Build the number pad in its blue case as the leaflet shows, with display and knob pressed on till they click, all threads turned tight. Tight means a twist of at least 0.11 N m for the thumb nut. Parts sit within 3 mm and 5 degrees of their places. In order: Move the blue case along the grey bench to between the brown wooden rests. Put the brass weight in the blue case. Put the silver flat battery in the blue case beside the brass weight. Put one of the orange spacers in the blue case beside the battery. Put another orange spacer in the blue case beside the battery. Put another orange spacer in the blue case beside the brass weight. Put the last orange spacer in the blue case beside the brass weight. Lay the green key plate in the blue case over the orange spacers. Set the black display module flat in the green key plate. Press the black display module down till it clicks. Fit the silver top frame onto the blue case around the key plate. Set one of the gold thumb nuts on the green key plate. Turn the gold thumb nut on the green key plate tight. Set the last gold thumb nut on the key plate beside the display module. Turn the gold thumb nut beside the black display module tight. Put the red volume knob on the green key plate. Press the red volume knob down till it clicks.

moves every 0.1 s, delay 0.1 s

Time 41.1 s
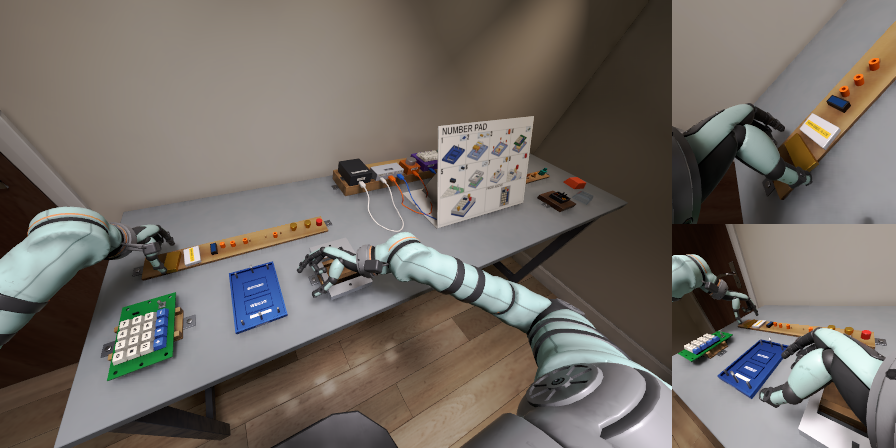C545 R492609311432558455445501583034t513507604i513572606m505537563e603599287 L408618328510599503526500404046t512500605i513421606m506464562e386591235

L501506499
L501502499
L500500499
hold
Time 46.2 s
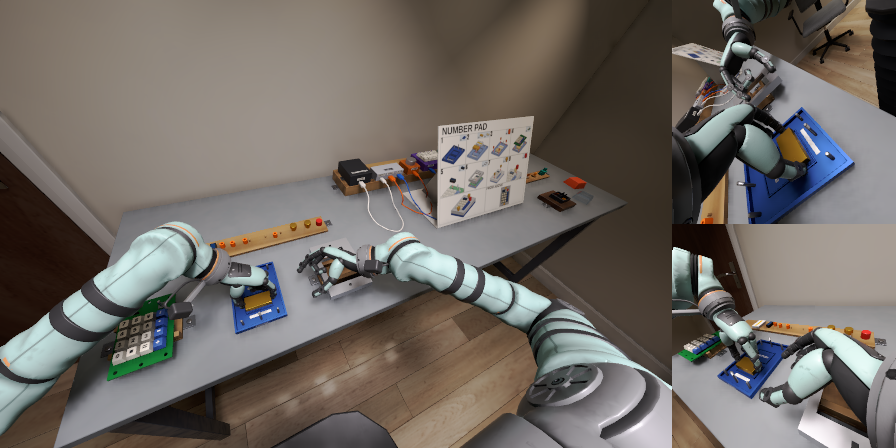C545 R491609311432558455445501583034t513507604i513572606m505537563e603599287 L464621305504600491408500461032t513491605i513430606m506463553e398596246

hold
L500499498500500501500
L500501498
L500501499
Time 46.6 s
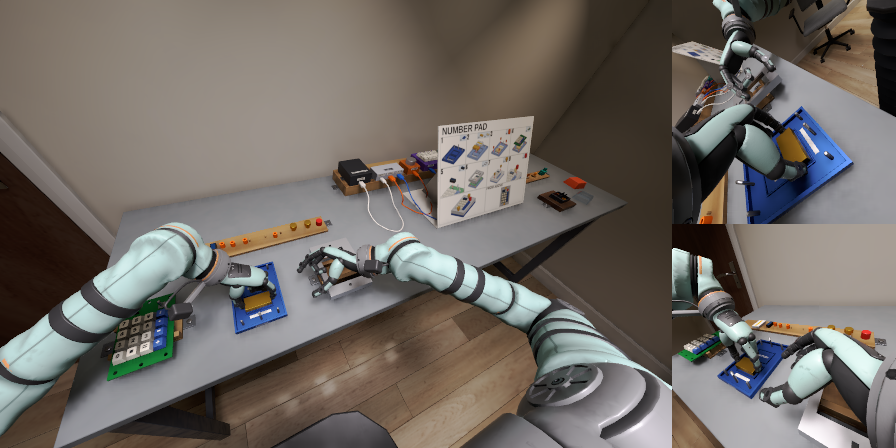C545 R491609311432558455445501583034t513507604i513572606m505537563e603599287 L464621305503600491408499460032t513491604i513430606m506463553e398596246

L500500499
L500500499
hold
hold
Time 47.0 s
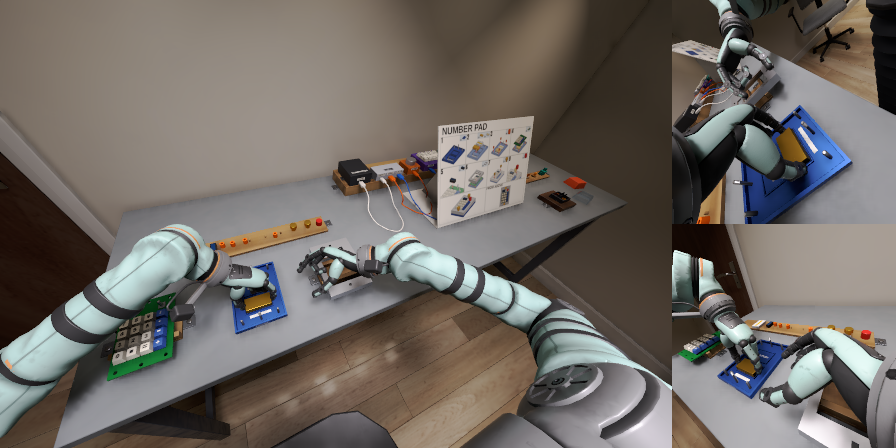C545 R491609311432558455445501583034t513507604i513572606m505537563e603599287 L465622305503600491408499460032t513491604i513430606m506463553e398596246

Lt502485498i501516498
L500498498t501495500i500505500
Lt500501500i500499500
L499497499501499500500t500501500i500499500
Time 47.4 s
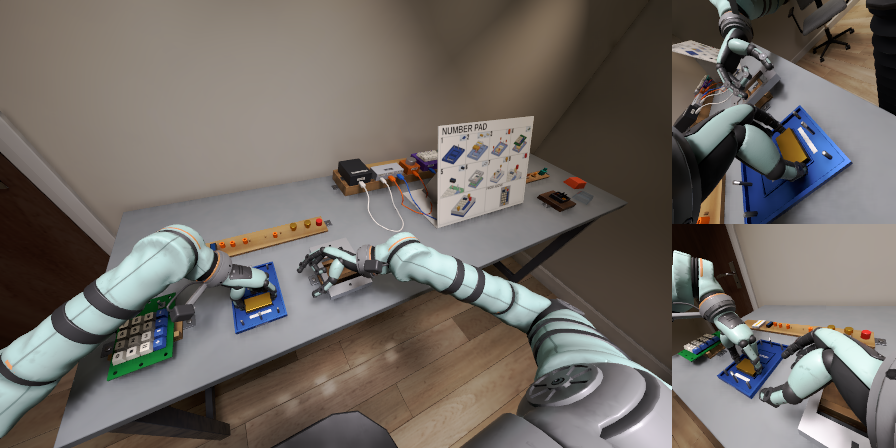C545 R491609311432558455445501583034t513507604i513572606m505537563e603599287 L465622305503600491408499460034t513492604i513429606m506463553e398596246

L498490500500496500500t500501500i500498500
L496484501500492499500t500502500i500498500
L491488503499484497500t500503500i500497500
L487494504499476495500t500504500i500498500m500501504
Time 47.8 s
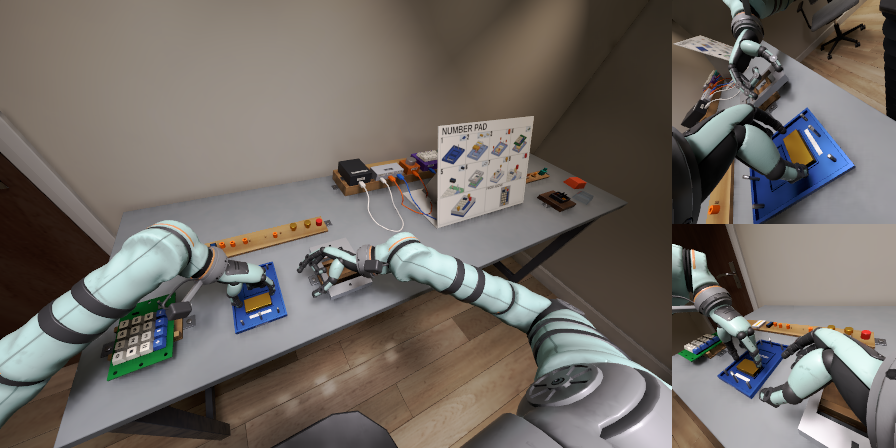C545 R491609311432558455445501583034t513507604i513572606m505537563e603599287 L462618306506599491415500448037t513494604i513426606m506463553e395594245

L485497505499472495500m500501506e493509484
L484498506498471495500m500501507e495509484
L485498506498471495500m500500505e495507486
L486497505499471495500m500500504e496506488
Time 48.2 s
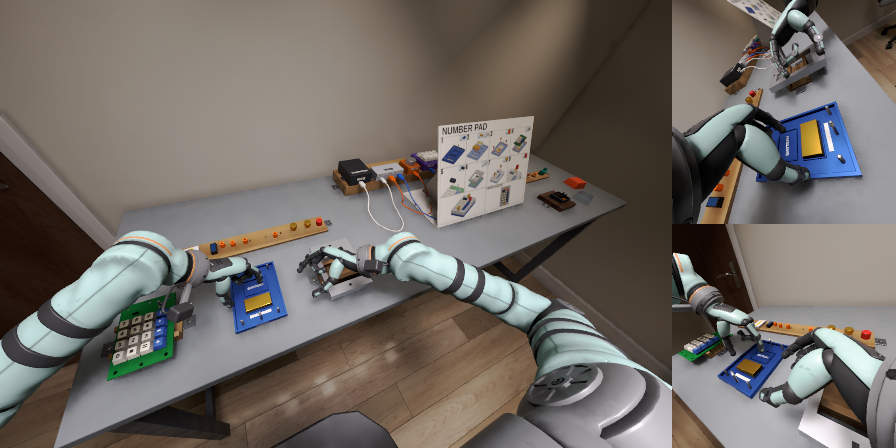C545 R491609311432558455445501583034t513507604i513572606m505537563e603599287 L457617309516598493441504420039t513497604i513425606m506464559e393597239

L486498505499471495500e498506489
L485497506499471495500e500506492
L485497505499471496500e501506494
L486498505498471496500e503507496
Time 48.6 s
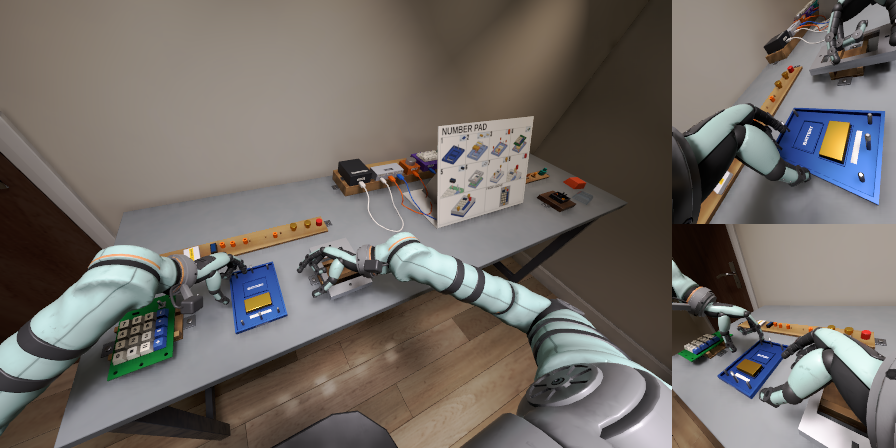C545 R491609311432558455445501583034t513507604i513572606m505537563e603598287 L451616312525597500482505402040t513497604i513425606m506464562e392599234

L486497505499471495500
L487497505501471495500
L486498505502471495500
L486498505504471495500
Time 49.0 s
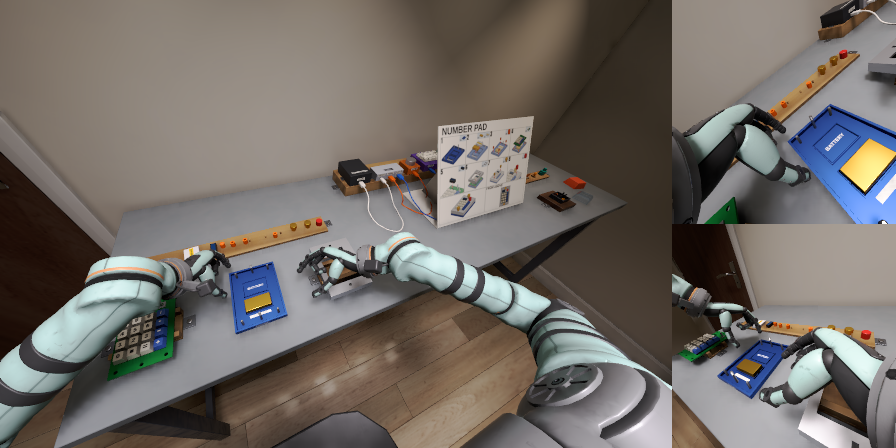C545 R491609311432558455445501583034t513507604i513572606m505537563e603599287 L444616315531594514531504405040t513497604i513425606m506464562e394604233

L487498504505472496500
L487497504507472496500
L488498504508472497500
L488498504509472497500
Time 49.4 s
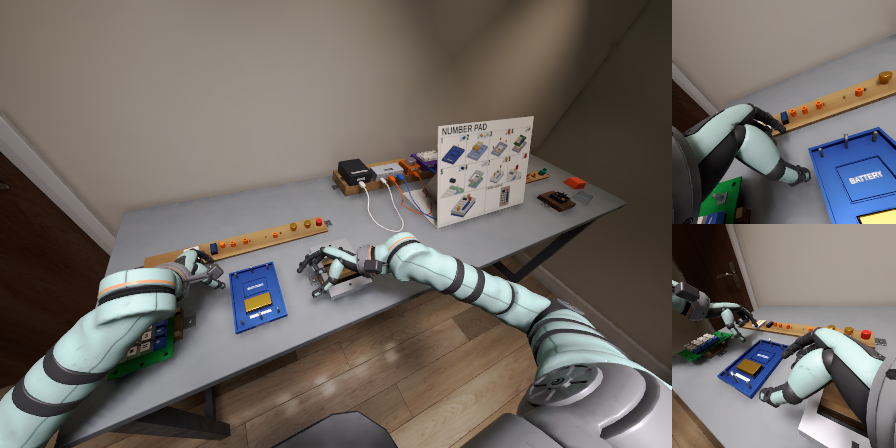C545 R491609311432558455445501583034t513507604i513572606m505537563e603599287 L438615318526590536568509428040t513497604i513425606m506464562e402611232

L488498504510473497500
L489498504510473498500e525514504
L489499504509473498500e528512507
L490499505509473497500e531511508
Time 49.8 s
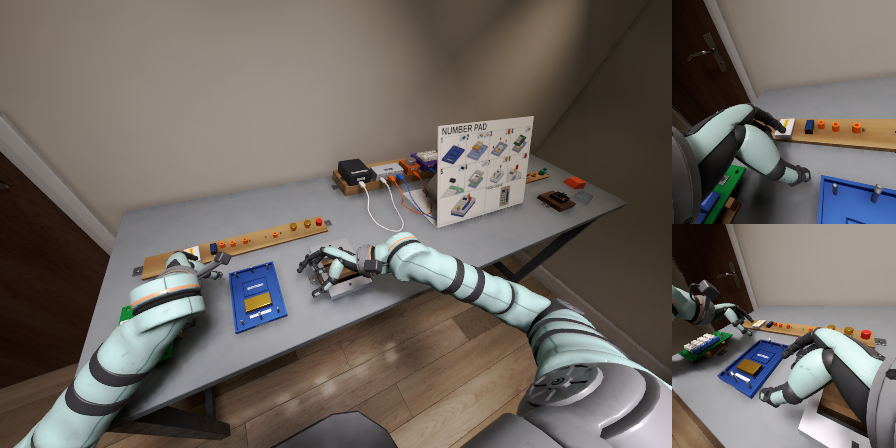C545 R491609311432558455445501583034t513507604i513572606m505537563e603599287 L433614321513583554590513458040t513497604i513425606m506464562e410616232

L490499505509472497500e532508510
L489499505508472497500
L489498505508473496500
L490498505508473496500
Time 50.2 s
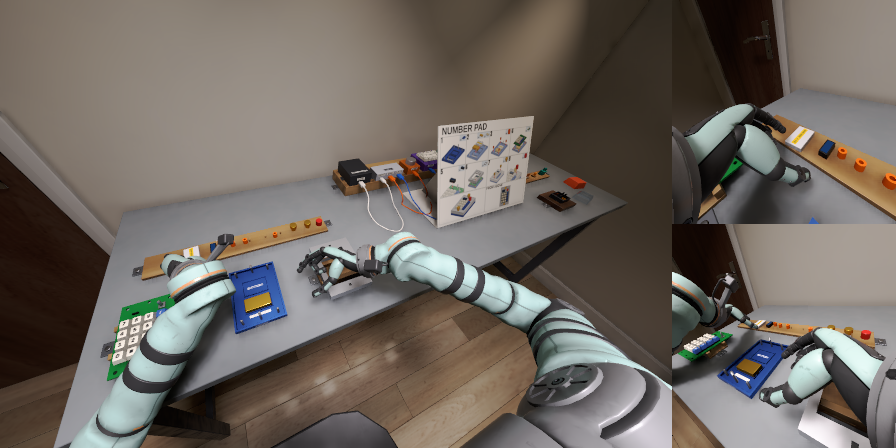C545 R491609311432558455445501583034t513507604i513572606m505537563e603599287 L426614324489574566599509506040t513497604i513425606m506464562e428621237

L490498506507473496500e530495518
L491498506507476496500e523491519
L493498504505482498500e518493514
L495499502503489499500e515495509
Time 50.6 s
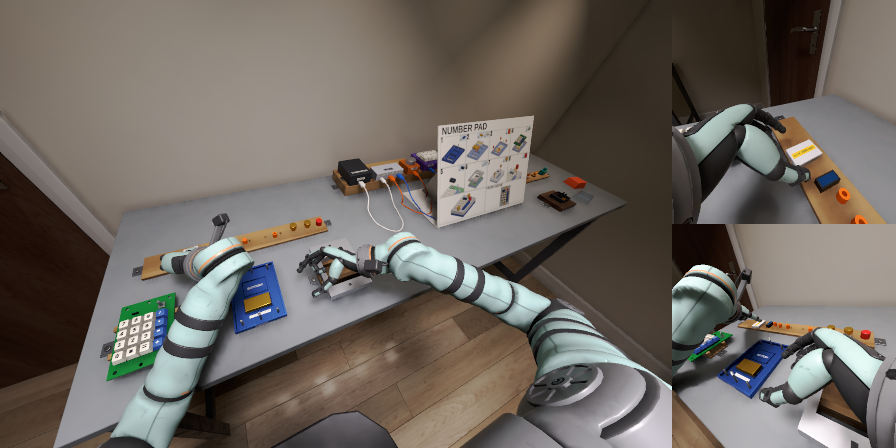C545 R491609311432558455445501583034t513507604i513572606m505537563e602599287 L421613327469569566591502541040t513497604i513425606m506464562e439618244

L498499500502494499500
L499498499501497499500
hold
hold
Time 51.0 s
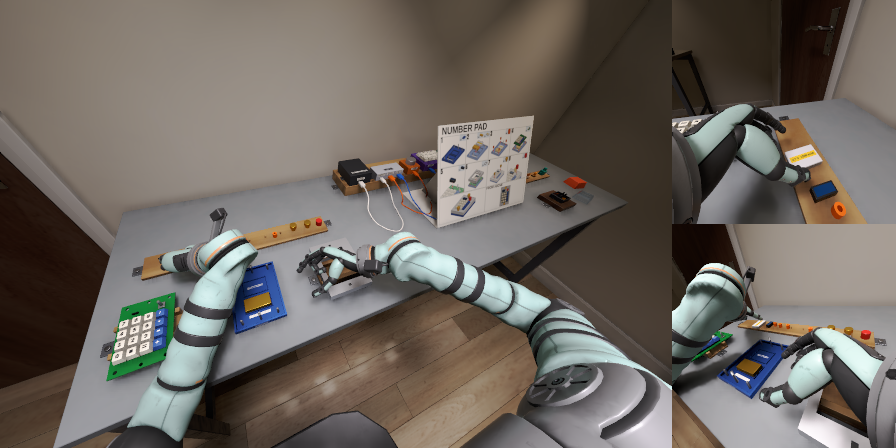C545 R491609311432558455445501583034t513507604i513572606m505537563e602599287 L420613327466568565589500546040t513497604i513425606m506464562e442617245

hold
L498505503500499500500t500495500i500503499
L496511507t500490500i500509499
L495514508501499500500t500496500i500501500
L494514508t500489500i500509500m500500498
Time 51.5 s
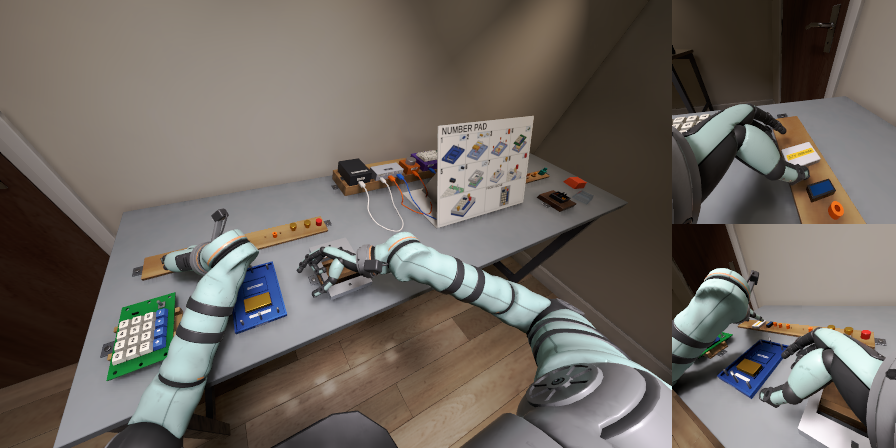C545 R491609311432558455445501583034t513507604i513572606m505537563e602599287 L420616329465568564588500547034t513493605i513429605m506464562e441617246

L495510505t500499500i500504500m499500500
L497505502t500497500
L499502500t500493499i500507499
L499500500t500499500i500499500
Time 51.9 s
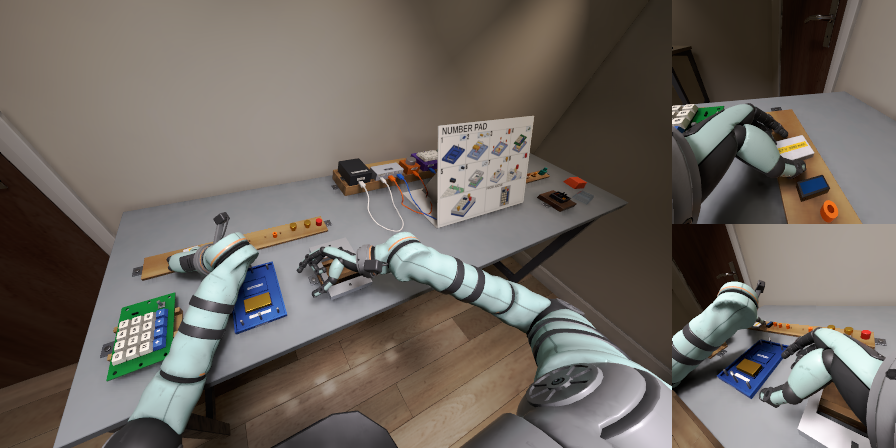C545 R491609311432558455445501583034t513507604i513572606m505537563e603599287 L418621332465568565588500548025t513487605i513435605m505464562e441617246

Lt500501500
L499499499
hold
hold
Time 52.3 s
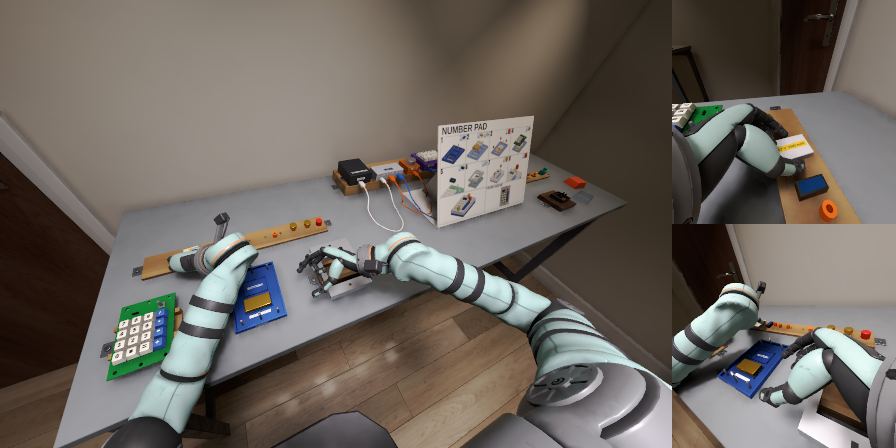C545 R491609311432558455445501583034t513507604i513572606m505537563e603599287 L418622332465568565588500548025t513487604i513434605m505464562e441616246

Lt500497500i500503500
Lt500495500i500505500
hold
Lt500495500i500505500
Lt500499500i500502500
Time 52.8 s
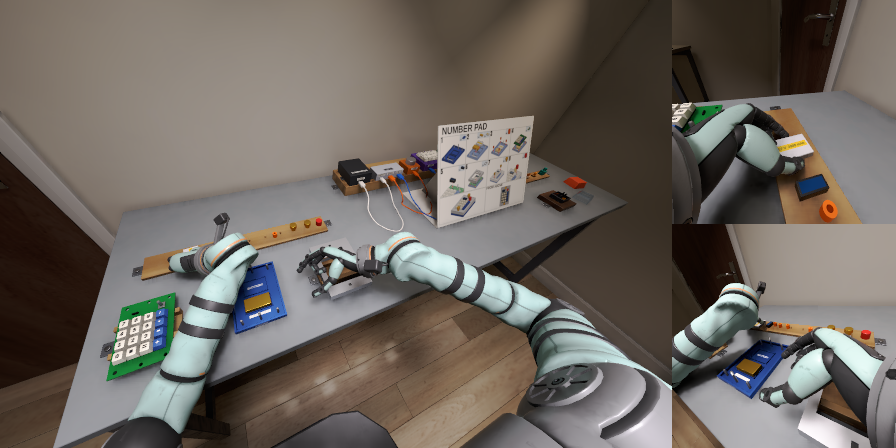C545 R491609311432558455445501583034t513507604i513572606m505537563e603599287 L418622332465568565588500548019t513483605i513438605m505464562e441617246

Lt500495499i500505499m501500499
L500498499i500505499m501500497
L500494499t500493499i500507499
L500489498m500500497
L500482498m500500497
L502478498500503500500e494496505
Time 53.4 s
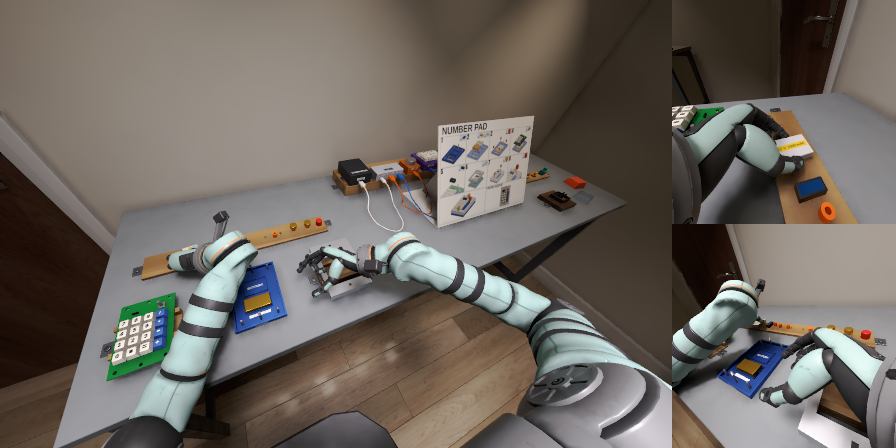C545 R491609311432558455445501583034t513507604i513572606m505537563e603599287 L418620332465568565588500548018t513482604i513439605m506464559e441616247

L510481494500513500500e484503495
L518487490500523500500m500500498e481511482
L521493488500528500500t500493499i501507499e478513477
L522497487500529500500t500492498i501508498e473511477
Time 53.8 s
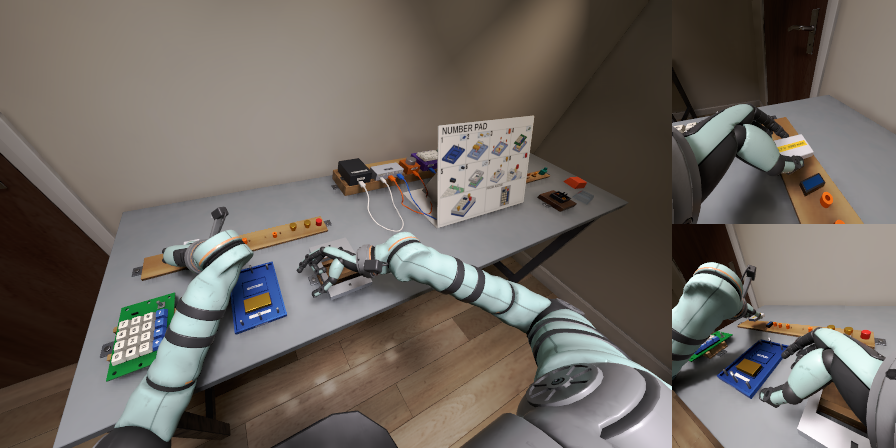C545 R491609311432557455445501583034t513507604i513572606m505537563e602599287 L423613330478568570595500530018t513482605i512439605m506464556e437618244

L523499488500529500500t500491498i501509498m500499498e469507478
L523499489500529499500t500490498i501510498e467502480
L522499489500529499500t501489498e466498482
L522499489500530500500i502510498m500499499e464495484
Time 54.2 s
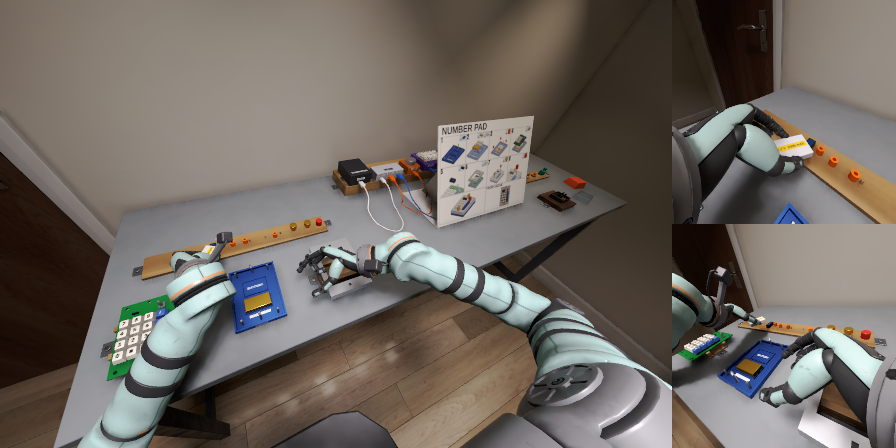C545 R491609311432558455445501583034t513507604i513572606m505537563e603599287 L434612326509568573599500487018t512482604i512440605m506463554e424621234

L523499489500530500500e463491487
L523499490500529499500e464487489
L522498491500529499500e466483491
L523498490500530499500e468481494
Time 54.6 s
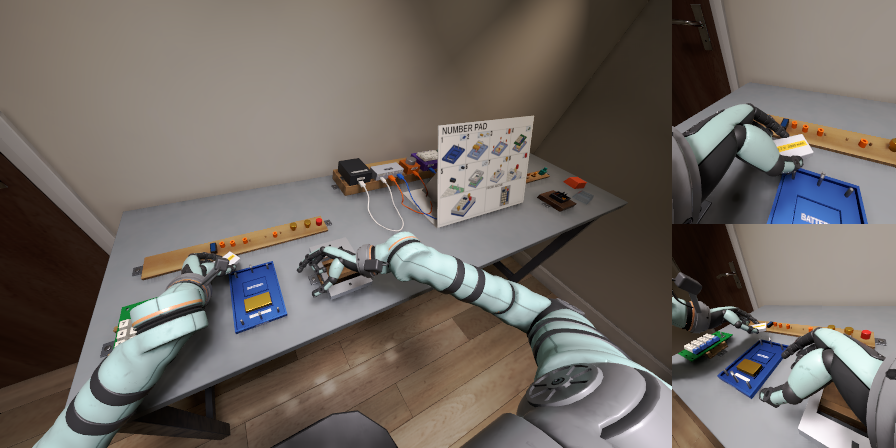C545 R491609311432558455445501583034t513507604i513572606m505537563e603598287 L447612321543568560581500442018t513481604i513440605m505462553e406616227

L523499490500530499500e470480497
L522501491500529500500
L517508493500523500500
L512516495500516499500
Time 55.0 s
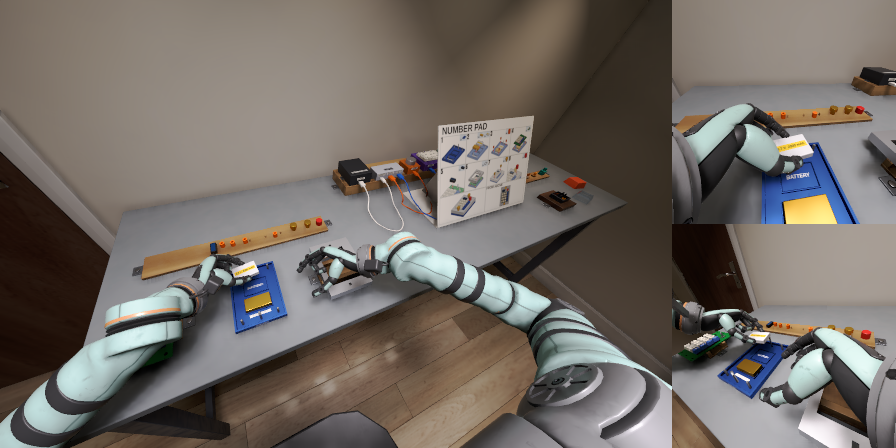C545 R491609311432558455445501583034t513507604i513572606m505537563e603598287 L458613316563568536549501413018t513481604i514440605m505462553e396609226

L507516497500509499500
L502511499
L499505499
L499502499
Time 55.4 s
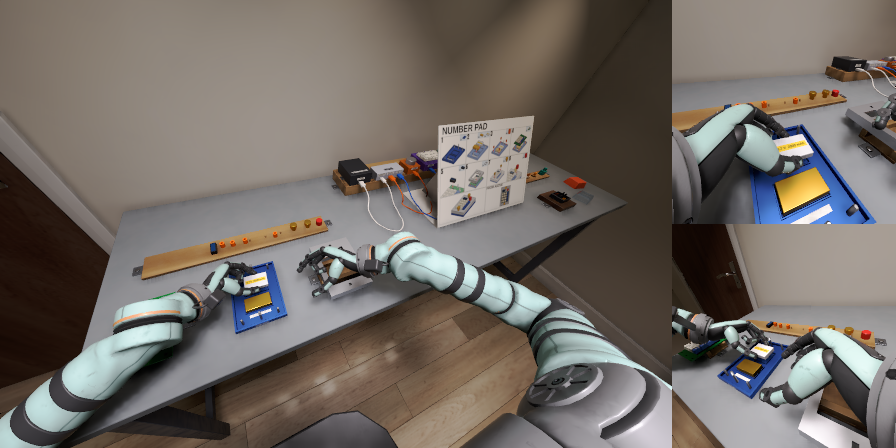C545 R491609311432558455445501583034t513507604i513572606m505537563e603598287 L460620315567568529539500408018t513481604i514440605m505462553e395609224

hold
L500500499
hold
hold
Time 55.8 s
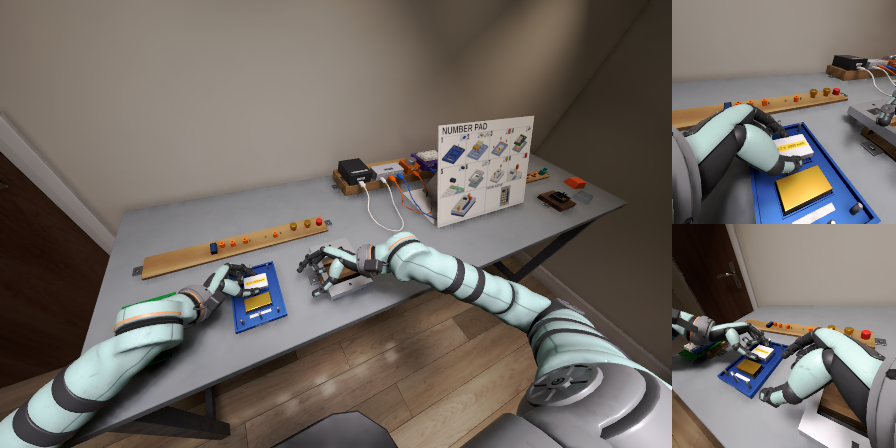C545 R491609311432558455445501583034t513507604i513572606m505537563e603598287 L460620315567568529539500408018t513481604i514440605m505462553e395610224

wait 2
L499499498499499500500
hold
L499499498t502490498i500511498m500500499
L499499499
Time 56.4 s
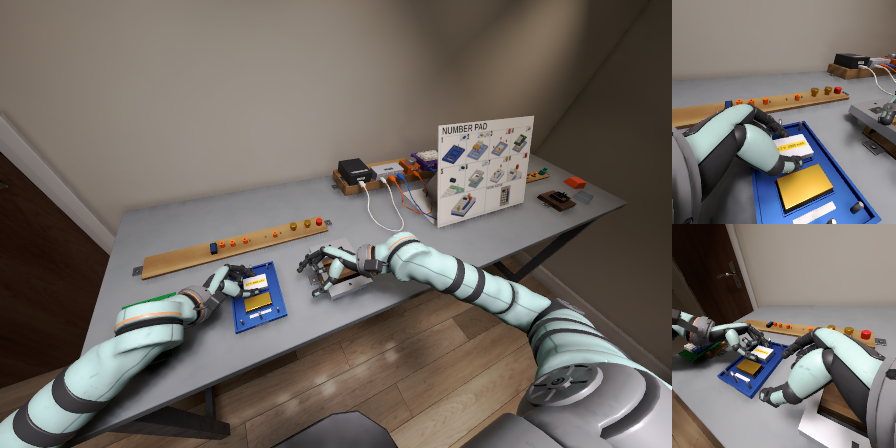C545 R491609311432558455445501583034t513507604i513572606m505537563e603598287 L460621315567568529540499408018t513481604i514440605m505462553e395610224

L499499499500499500500
hold
hold
L500500499501501501500
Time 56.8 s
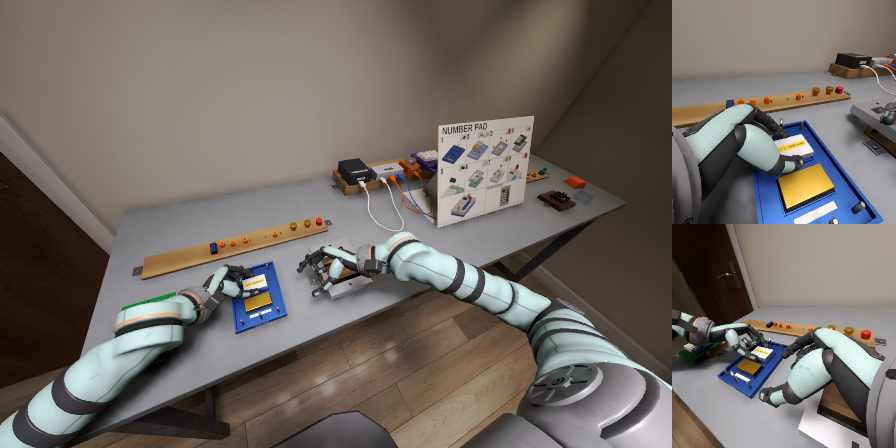C545 R491609311432558455445501583034t513507604i513572606m505537563e603598287 L459621315567568529541499409018t514482604i512440605m506462552e395610223

L500501499502502501500
L500501499
hold
L500500499
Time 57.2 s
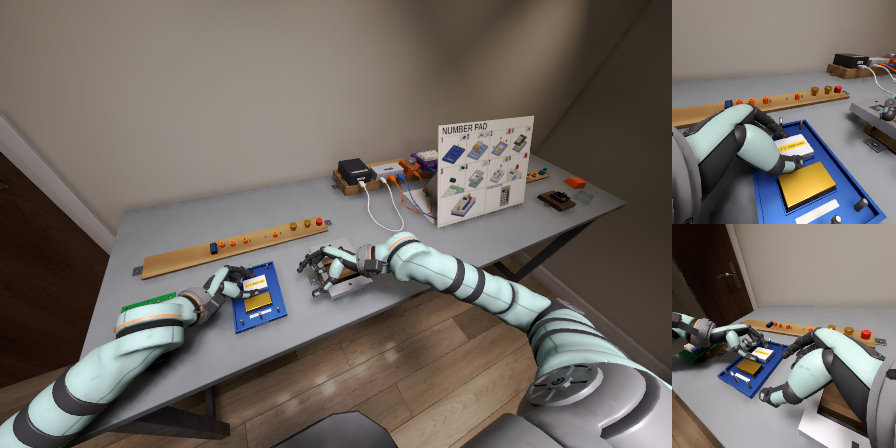C545 R491609311432558455445501583034t513507604i513572606m505537563e603598287 L459622315567568529539501408018t514482604i512440605m506462552e395610223

hold
hold
hold
R493499505500501499500t500506500i500495500 Lt500495499i501505499
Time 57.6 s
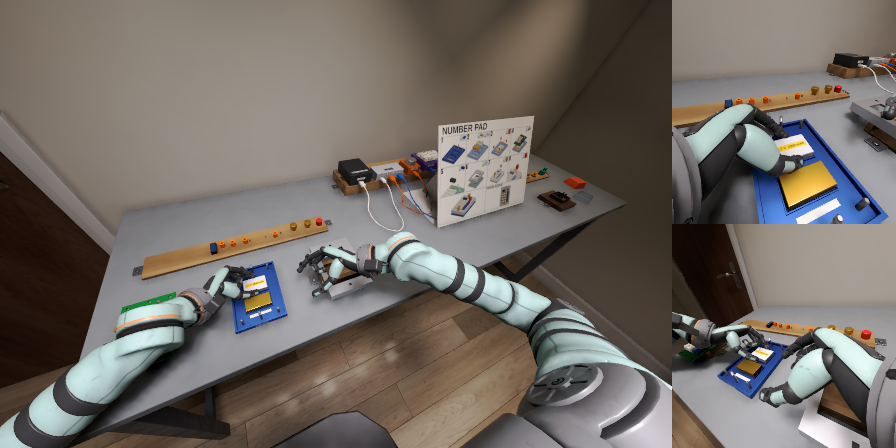C545 R491609311432558455445501583034t513507604i513572606m505537563e603598287 L459622315567568529539501408018t514481604i512440605m506462552e395610223

R484500514501503499500t500511500i500489500 L500498499t500499500i500500501
R473502525502505498500t500512500i500489500 Lt500501500i500499500
R464503534502507496500t500511500i500489500 L499496499t500502500i500499500
R459503538502508496500t499500500i500499500m500500499 L499488499t500503500i500498499
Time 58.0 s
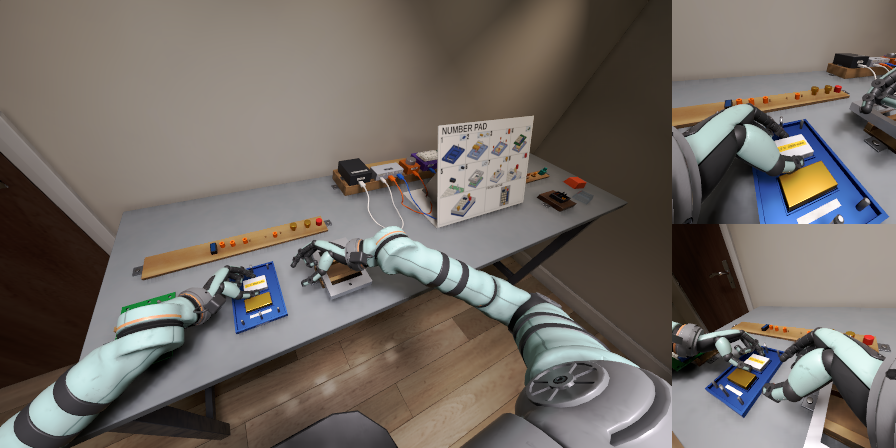C545 R482610320431560459449501586019t513517604i513562606m505537563e590603296 L459622315567569529540501408020t514482604i512438606m506462552e395610223

R458503539502509496500t500499500i500498500 L498478501t500503500i500497500
R458502539503509496500t500502500i500498500 L488468508500499501500i500497500m500500502
R459502538503509496500t500501500 L477464517499498502500m500501505
R465502532502508496500t500502500m500500501 L466474526498497502500i501500500
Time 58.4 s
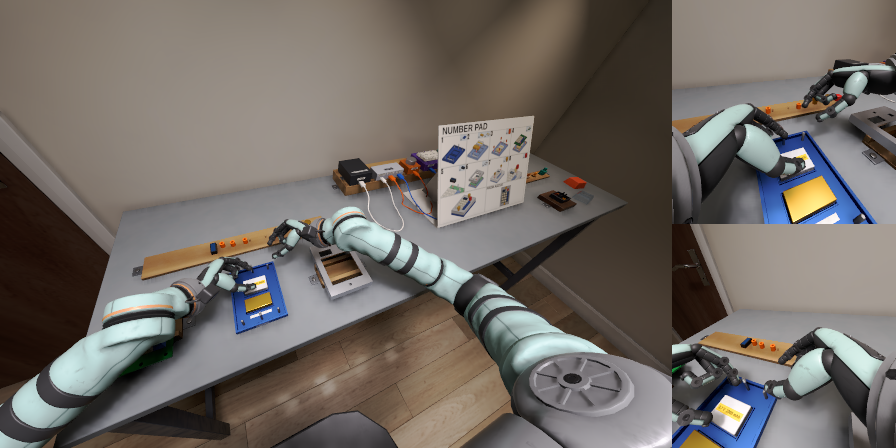C545 R464612338431565469460501592016t513519605i513558606m505537562e568604305 L456612318566569530541501409024t513485604i512435606m506462553e391603228

R472502525502506497500t500501500i500497500m500500501 L458489533498496503500m500500505
R482501516502504498500t500502500m500500499 L455495535499496503500t499500500m500500505
R491499509502503499500m499500500 L457498533499496503500
R497498504501502500500t500502500i500501500 L465503527499497503500m500501503
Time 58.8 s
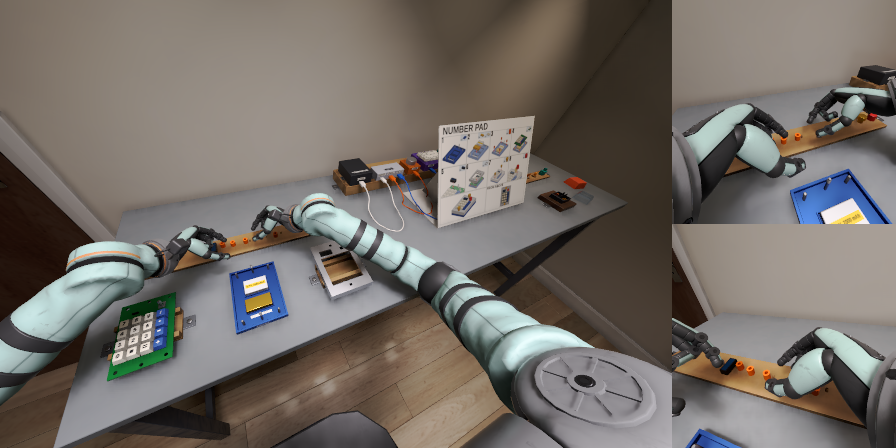C545 R454613348431568475467501594013t513520605i513556606m505537562e558602308 L438607332561573531545500411024t513486604i513435606m506463560e388594234

R499498501m500500501 L475508519499497502500
R499499500 L487510510m500500501
L496508502
L500505499
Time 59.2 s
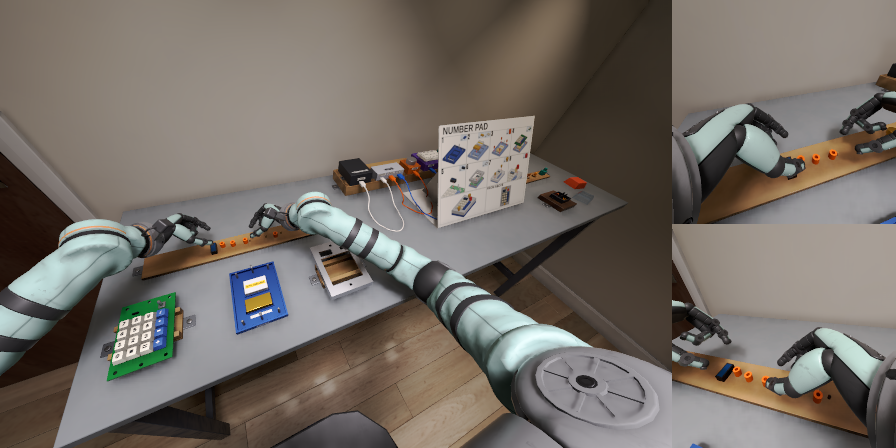C545 R452613349431568476468501595012t513522605i513557606m505537563e557603308 L428611340559574532548499412024t513486604i513435606m506464562e388593236

R501498499 L501502499
L501501499
hold
hold
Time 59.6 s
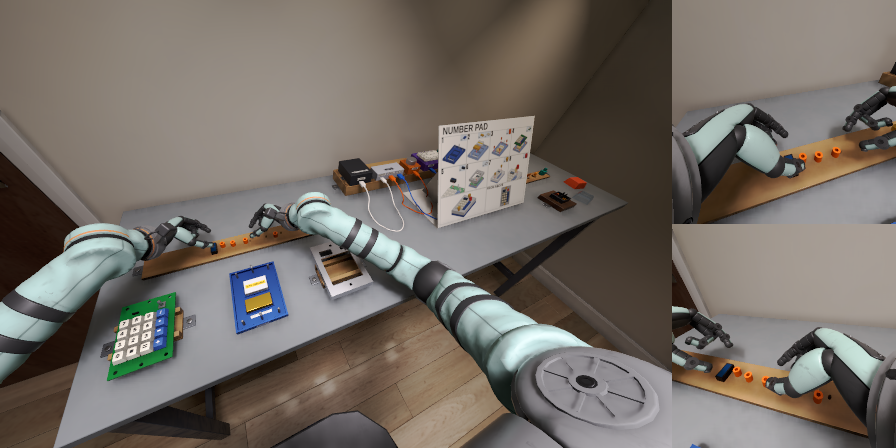C545 R452613349431568476468501595012t513522605i513557606m505537563e557603308 L428612340559574532548500412024t513486604i513435606m505463562e388594236

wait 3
R502498499
hold
hold
L501498499
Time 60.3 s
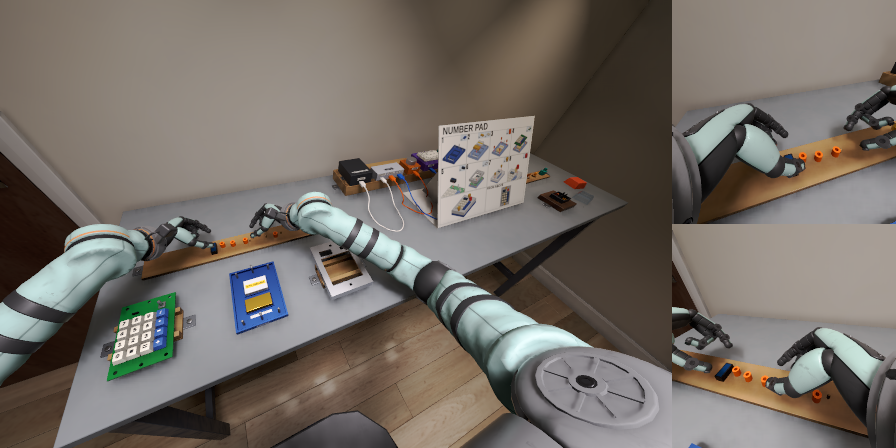C545 R453613349431568476468501595012t513522605i513557606m505537563e557603308 L428613340559574532548500412024t513486604i513435606m505463562e388594236

hold
R500499499 L502500499t500497500i500503500
R496504498 L504505501t500495500i500506500
R492510497 L507511503t500495500
R491513496 L508513504t500495500i500506500
R491512496 L508512503t500498500i500502500
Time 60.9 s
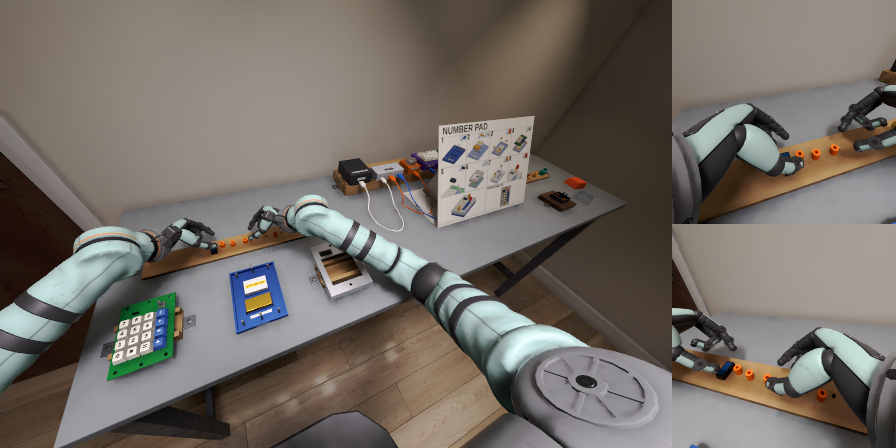C545 R450617348431568476468501595012t513522605i513557606m505537563e554604307 L430616341559574532548500412017t513481605i513440606m506463562e391596237

R494508497 L507509502t500496499i500505499
R497504497 L504505501t500499500i500501500
R498501498 L503501500t500498499i500504499
R499500499 Lt500495499i500507499m500500498
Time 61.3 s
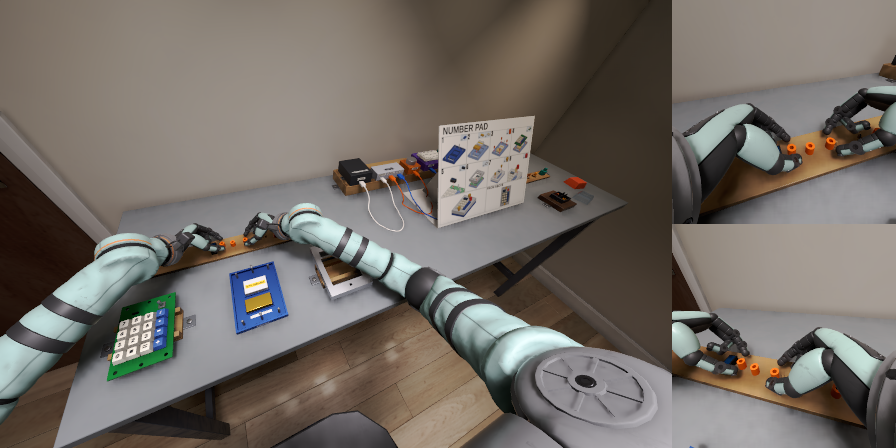C545 R448620347431568476468501595012t513522605i513557606m505537563e553606306 L432620342559574532548500412012t513478604i513444605m506463562e393598237

L501499499t500499500i500499500m499500500
Lt500501501m500500501
hold
hold
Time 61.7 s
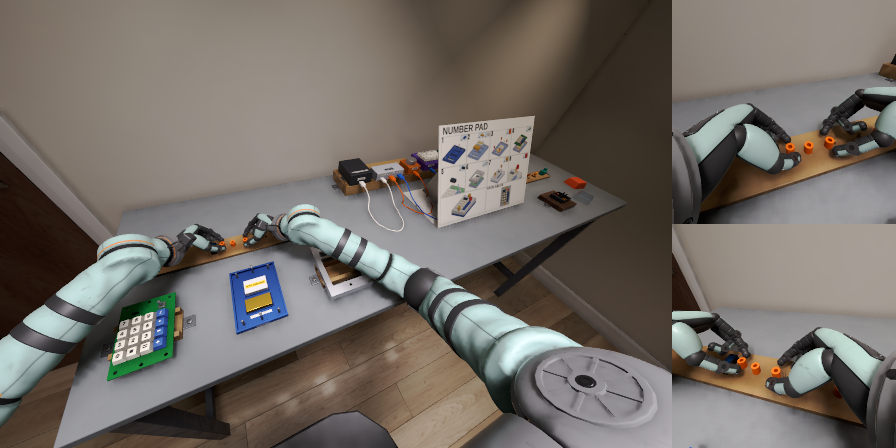C545 R448621347431568476468501595012t513522605i513557606m505537563e552606306 L432621342559574532548500412010t513477604i513445605m505463562e393598237

Rt500505500i500494500 Lt500495500i500504500
Lt500494500
Rt500505500i500493500 Li500505500
Rt499505500i500494500 Lt500495500i500505500
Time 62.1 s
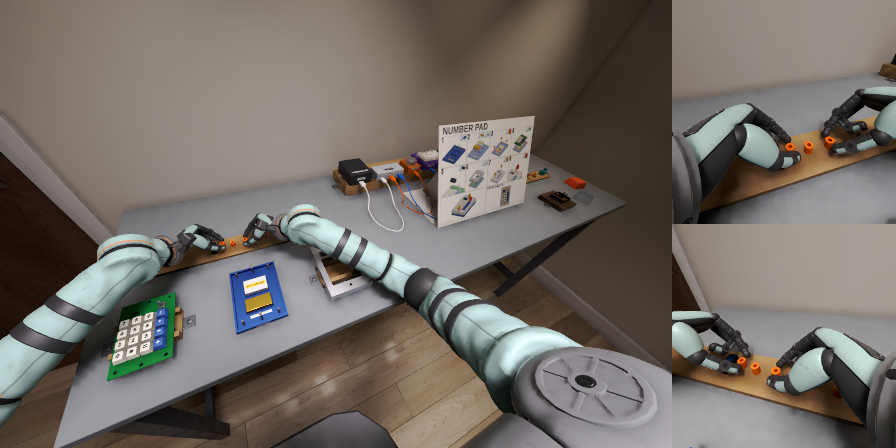C545 R448621347431568476468501595005t513526605i513551606m505537563e552606306 L432621342559574532548500412005t513473605i513447605m506463563e393598237

Rt499505500 Lt500495500i500505500
Rt500501500i501496499 Lt500499500i500501500
Rm500500499 Lt500499499i500501499m500500499
hold
